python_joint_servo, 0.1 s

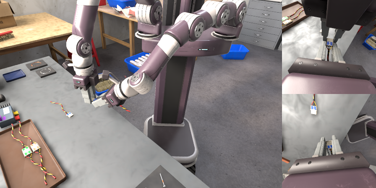R joints 35 35 23 94 -1 28 -110, 388 -423 90, -1 0 -100, -97 25 1, 23. L joints -46 85 0 44 76 46 66, 397 -389 80, -21 -80 -57, -96 26 -1, 22. Torso joints 733. Camera 967 -195 542, -81 -3 -59, -4 100 1
right.servo_j([0.615, 0.617, 0.405, 1.641, -0.011, 0.481, -1.918])
right.gripper.move(0.023)
left.servo_j([-0.806, 1.483, -0.007, 0.769, 1.328, 0.812, 1.152])
left.gripper.move(0.022)
torso.move(0.733)

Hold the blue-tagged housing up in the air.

right.servo_j([0.613, 0.621, 0.403, 1.637, -0.011, 0.484, -1.917])
right.gripper.move(0.038)
left.servo_j([-0.806, 1.484, -0.007, 0.768, 1.326, 0.814, 1.154])
left.gripper.move(0.000)
